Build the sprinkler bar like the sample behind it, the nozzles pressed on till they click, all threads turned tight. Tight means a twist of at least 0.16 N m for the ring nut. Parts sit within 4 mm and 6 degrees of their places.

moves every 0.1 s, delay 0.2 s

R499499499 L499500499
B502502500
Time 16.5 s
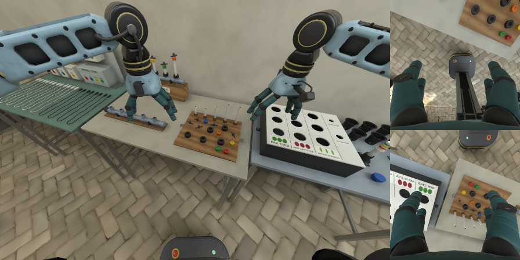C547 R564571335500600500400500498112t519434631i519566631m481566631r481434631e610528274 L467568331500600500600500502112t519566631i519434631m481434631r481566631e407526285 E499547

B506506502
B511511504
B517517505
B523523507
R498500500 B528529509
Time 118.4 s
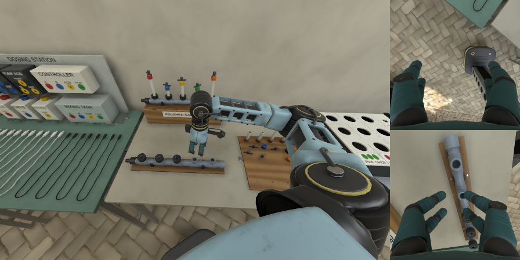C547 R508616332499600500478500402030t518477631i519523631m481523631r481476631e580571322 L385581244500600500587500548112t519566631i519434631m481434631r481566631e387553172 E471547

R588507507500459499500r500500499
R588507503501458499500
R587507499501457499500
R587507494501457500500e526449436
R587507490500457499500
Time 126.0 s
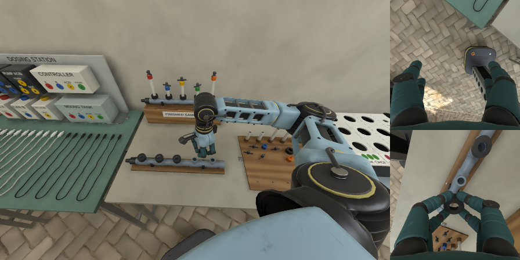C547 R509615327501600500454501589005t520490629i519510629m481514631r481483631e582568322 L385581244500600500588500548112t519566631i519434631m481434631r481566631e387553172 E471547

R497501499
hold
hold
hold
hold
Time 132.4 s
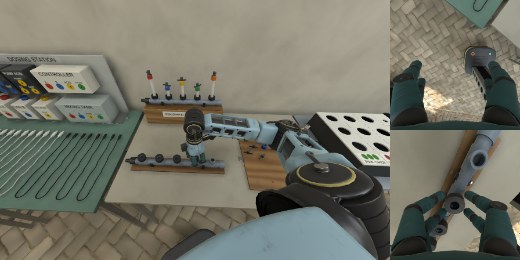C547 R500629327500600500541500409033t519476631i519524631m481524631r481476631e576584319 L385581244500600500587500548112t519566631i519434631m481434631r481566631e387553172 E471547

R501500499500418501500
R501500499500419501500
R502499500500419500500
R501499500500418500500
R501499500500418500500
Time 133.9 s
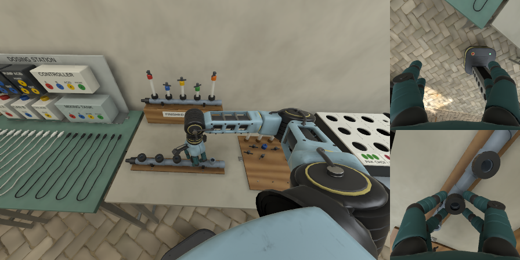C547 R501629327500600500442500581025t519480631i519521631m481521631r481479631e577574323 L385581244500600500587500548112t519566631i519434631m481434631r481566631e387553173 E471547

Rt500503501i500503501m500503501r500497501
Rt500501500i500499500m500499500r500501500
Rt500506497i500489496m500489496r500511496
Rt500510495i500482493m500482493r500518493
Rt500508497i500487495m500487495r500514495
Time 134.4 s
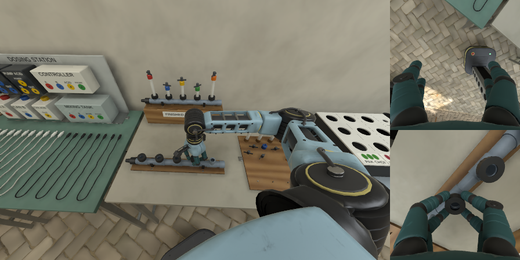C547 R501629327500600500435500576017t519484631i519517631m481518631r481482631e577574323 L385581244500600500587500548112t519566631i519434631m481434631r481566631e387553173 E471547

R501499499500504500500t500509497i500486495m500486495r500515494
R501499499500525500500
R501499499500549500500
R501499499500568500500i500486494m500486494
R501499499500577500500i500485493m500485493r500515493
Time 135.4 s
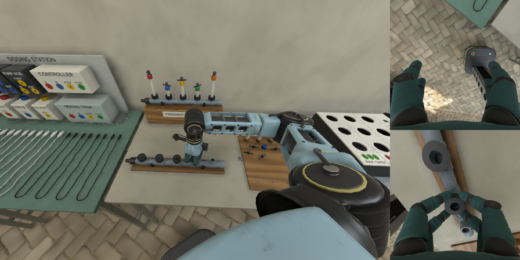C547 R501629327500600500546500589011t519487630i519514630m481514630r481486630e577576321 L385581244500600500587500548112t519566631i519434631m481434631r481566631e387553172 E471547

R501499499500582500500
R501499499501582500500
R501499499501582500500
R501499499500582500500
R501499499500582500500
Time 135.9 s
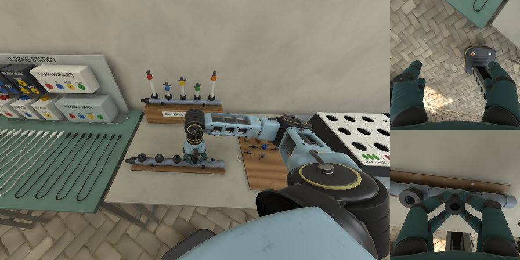C547 R501629327500600500600500498011t519487630i519514630m481514630r481486630e577580320 L385581244500600500587500548112t519566631i519434631m481434631r481566631e387553172 E471547

R501499499500582500500
R500499499500582500500
R500499499500582500500
R500499499500582500500
R500499499500582500500
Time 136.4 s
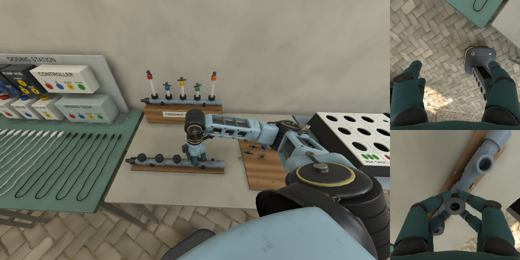C547 R501630327500600500542500409011t519487630i519514630m481514630r481486630e576584318 L385581244500600500587500548112t519566631i519434631m481434631r481566631e387553172 E471547

R501499499500578500500t500509496i500485493m500485493r500516493
R501499499500557500500t500503499i500495498m500495498r500506498
R501499499499533500500t500499500i500501500m500501500r500499500
Rt500497500i500503500m500503500r500497500
Rt500495500i500505500m500504500r500495500
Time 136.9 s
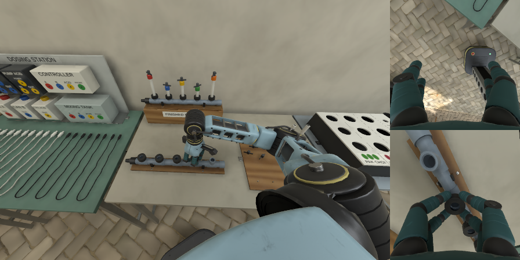C547 R501630327500600500447500415013t519486630i519515630m481515630r481485630e575588316 L385581244500600500587500548112t519566631i519434631m481434631r481566631e387553172 E471547

Rt500492500i500508500m500507500r500493500
Rt499492501i500507501m500507501r500492501
Rt499496501m500504501r500496501
hold
hold
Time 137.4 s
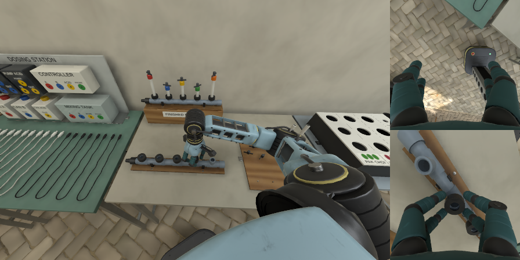C547 R501630327500600500441500420030t519476631i519523631m481523631r481476631e575589316 L385581244500600500587500548112t519566631i519434631m481434631r481566631e387553173 E471547

R501500500501475500500
R501500500501450500500
R501499500500431500500
R501499499500423500500
R501499499500420500500
R500499500500419501500
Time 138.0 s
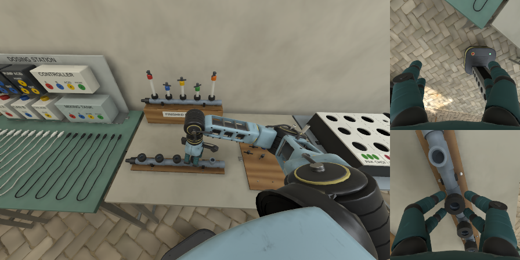C547 R501630327500600500477500403032t518476631i519524631m481524631r481476631e575587317 L385581244500600500587500548112t519566631i519434631m481434631r481566631e387553173 E471547

R501500499500418500500
R501500500500418500500
R501500500500418500500
R501499499500418500500
R501499499500418501500
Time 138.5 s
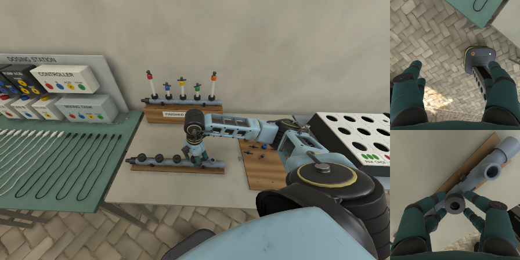C547 R501630327500600500577500436032t518476631i519524631m481524631r481476631e576582319 L385581244500600500588500548112t519566631i519434631m481434631r481566631e387553173 E471547

R501499499500418501500
R501500500500418500500
R501500500500418500500
R501500500500419500500
R501499500500419500500
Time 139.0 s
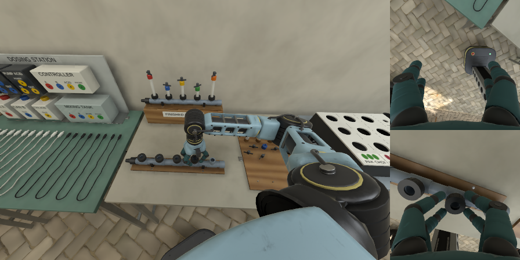C547 R501630327500600500591500541032t518476631i519524631m481524631r481476631e577579321 L385581244500600500588500548112t519566631i519434631m481434631r481566631e387553173 E471547

R501499499500418500500
R501499499500418500500
R501500499500418500500
R501500500500423500500t500506500i500494500m500494500r500507500
R501500500499443500500t500504499i500497499m500497499r500503499
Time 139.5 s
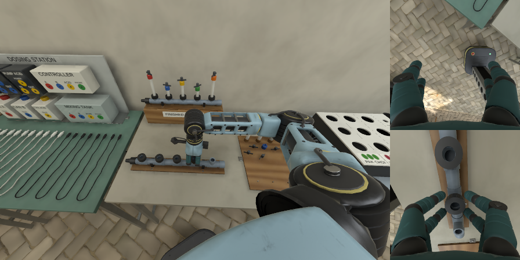C547 R501630327500600500503500600032t518476631i519524631m481524631r481476631e577576322 L385581244500600500588500548112t519566631i519434631m481434631r481566631e387553173 E471547

Rt500507498i500490497m500489497r500511497
R501499499500486500500t500505500i500496500m500495500r500506500
Rt500501501
Rt500501500i500498500m500497499r500503499
Rt500507497i500488496m500487495r500512495
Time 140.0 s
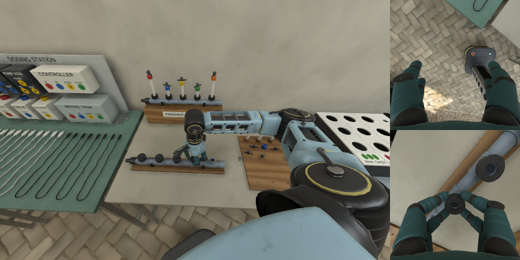C547 R501630327500600500437500577019t518483630i519517630m481517630r481483630e577574323 L385581244500600500587500548112t519566631i519434631m481434631r481566631e387553172 E471547

Rt500509496i500485494m500484493r500515493
R501500499500504500500
R501500499500525500500
R501499499500549500500
R501499499500567500500t500507497r500514494
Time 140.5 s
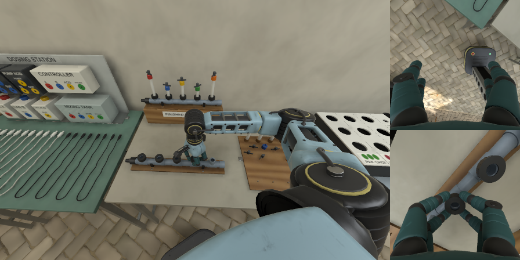C547 R501630327500600500436500577014t519484630i519515630m481515630r481486630e577574322 L385581244500600500587500548112t519566631i519434631m481434631r481566631e387553172 E471547

R501499499500576500500t500508497i500486494m500485494r500515494
R501499499500580500500t500510496i500484492m500483492r500517492
R501499499500582500500t500511496i500482492m500481491r500519491
R501499499500582500500
R501499499500582500500i500482492
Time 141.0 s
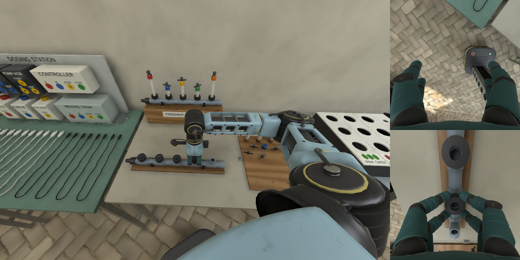C547 R501630327501600500514500599013t519486629i519514629m481514630r481486630e577576322 L385581244500600500587500548112t519566631i519434631m481434631r481566631e387553172 E471547

R501499499501582500500
R501499499501582500500
R500499499500582500500e499505498
R500499499500582500500
R501499499500582500500
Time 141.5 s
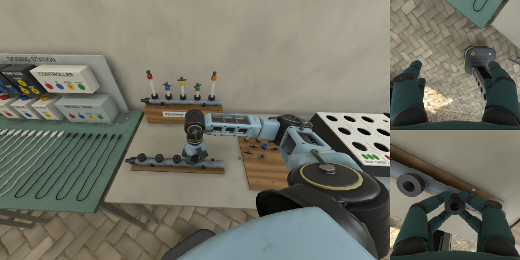C547 R501630327500600500595500531011t519486629i519514629m481514629r481486630e577579320 L385581244500600500587500548112t519566631i519434631m481434631r481566631e387553172 E471547

R501499499500582500500
R501499499500582500500
R501499499500582500500
R501499499500582499500
R501499500500582500500
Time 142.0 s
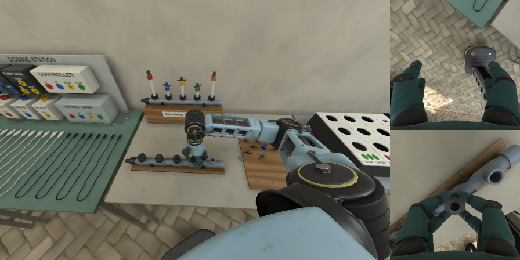C547 R501630327500600500569500428011t519486629i519514629m481514629r481486630e577582319 L385581244500600500587500548112t519566631i519434631m481434631r481566631e387553172 E471547

R501499500500582500500
R501499499500578500500t499509496i500483492r500518491
R501499499500557500500t499505498i500489495m500488495r500512495
R501499499500533500500t499496501i500501500m500501500r500500499
Rt499491502i500509502m500509502r500491502
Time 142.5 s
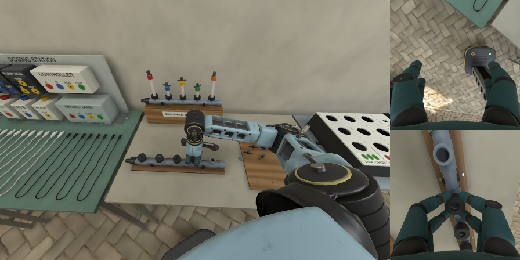C547 R501630327500600500466500406011t519487629i519514629m481514629r481486630e576587317 L385581244500600500587500548112t519566631i519434631m481434631r481566631e387553172 E471547

Rt499490502i500510502m500510502r500490502
Rt500491501i500510501m500510501r500490501
Rt500497500i500505500m500505500r500494500
R501500500m500501500r500499500
Rt500501500i500499500
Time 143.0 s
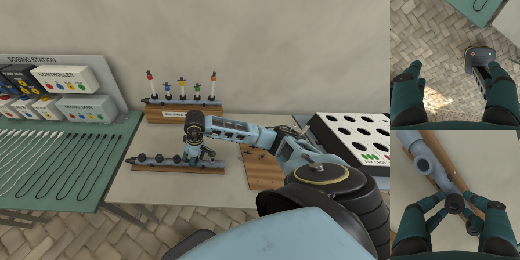C547 R501630327500600500441500420031t518476631i519523631m481523631r481477631e575588316 L385581244500600500587500548112t519566631i519434631m481434631r481566631e387553172 E471547

Rt500501500i500499500
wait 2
R501500499500475500500
R501500499500450500500
R501499500500431500500
R501499500500423500500
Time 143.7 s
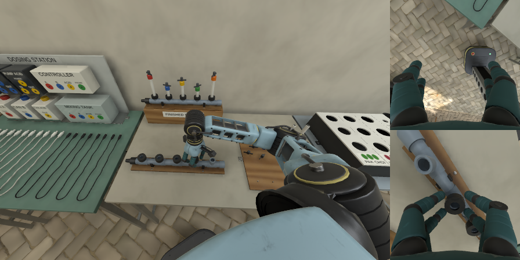C547 R501630327500600500445500417032t519476631i519524631m481524631r481476631e575588317 L385581244500600500588500548112t519566631i519434631m481434631r481566631e387553172 E471547

R501499500500420500500
R501500499500419500500
R501500499500418500500
R501499499500418500500
R500499500500418500500
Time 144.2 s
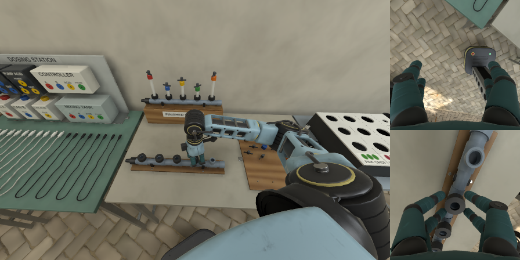C547 R501630327500600500541500409032t519476631i519524631m481524631r481476631e576583319 L385581244500600500588500548112t519566631i519434631m481434631r481566631e387553172 E471547

R501499500500418500500
R501500499500418500500
R501499500500418501500
R501500499500418501500
R501499499500419500500
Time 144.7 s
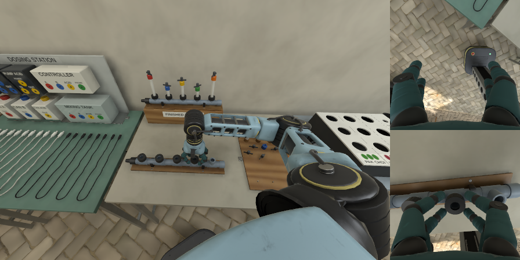C547 R501630327501600500599499486032t519476631i519524631m481524631r481476631e577579320 L385581244500600500587500548112t519566631i519434631m481434631r481566631e387553172 E471547

R501499499500419500500
R501500500500418500500
R501500500500418500500
R501500500500418500500
R501499499500418500500
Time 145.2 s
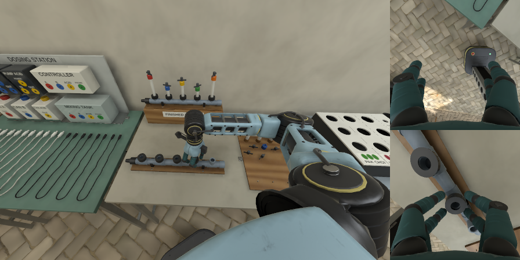C547 R501630327500600500546500589032t519476631i519524631m481524631r481476631e577576322 L385581244500600500587500548112t519566631i519434631m481434631r481566631e387553172 E471547

R501499499500422500500t500506500i500495500m500494500r500506500
R501499499500443500500t500512500i500489500m500488500r500512500
Rt500509500i500491500m500492500r500509500
R501500500500486500500t500504499i500493499m500492498r500508498
Rt500507497i500487495m500485494r500514494
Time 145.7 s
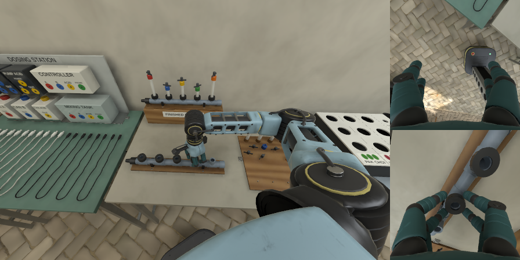C547 R501630327500600500445500584022t519481631i519520631m481519631r481481631e577574322 L385581244500600500588500548112t519566631i519434631m481434631r481566631e387553172 E471547

Rt500513494i500478490m500478489r500522489
R500500499500504500500i500479489m500478489r500522489
R501499499500525500500t500512494i500480490m500480490
R501499499500549500500
R501499499500568500500
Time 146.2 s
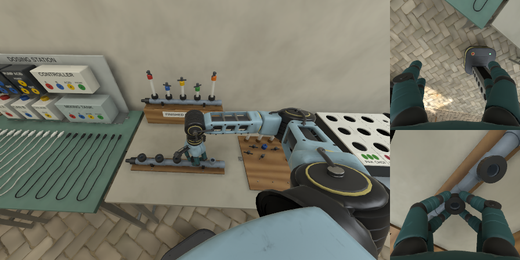C547 R501630327500600500436500577012t519486630i519514630m481514630r481486630e577574322 L385581244500600500588500548112t519566631i519434631m481434631r481566631e387553172 E471547

R501499499500577500500
R501499499500580500500
R501499499500581500500
R501499499500582500500
R501499499500582500500
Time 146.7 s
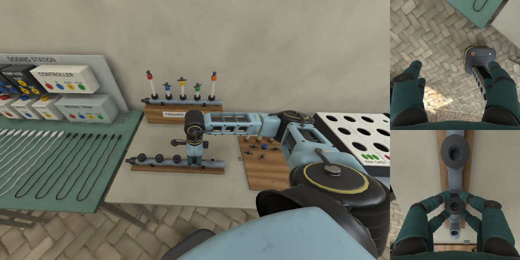C547 R501631327501600500514500599012t519486629i519514630m481514630r481486630e577576322 L385581244500600500587500548112t519566631i519434631m481434631r481566631e387553172 E471547

R501499499501582500500
R501499499501582500500
R500499499501582500500
R501499499500582500500
R501499499500582500500
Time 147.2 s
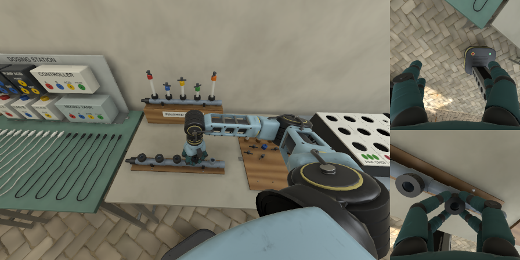C547 R501631327500600500595500531012t519486629i519514630m481514630r481486630e577579320 L385581244500600500587500548112t519566631i519434631m481434631r481566631e387553172 E471547

R501499499500582500500
R501499499500582500500
R501499499500582500500
R501499499500582500500
R501499499500582500500
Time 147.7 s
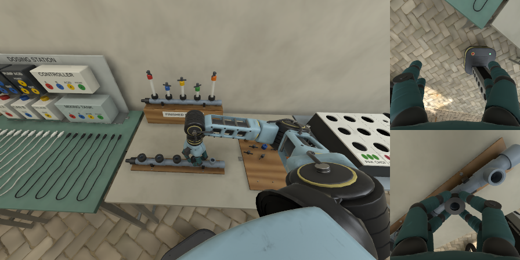C547 R501631327500600500569500428012t519486629i519514630m481514630r481486630e577583319 L385581244500600500587500548112t519566631i519434631m481434631r481566631e387553172 E471547

R501499499500582500500
R501499499500578499500t499508497i501485493m501485493r501516493
R501499499500557499500t500503499i500495498m500495498r500505498
R501499499500533500500t500499500i500501500m500501500r500499500
Rt500497500i500503500m500503500r500497500
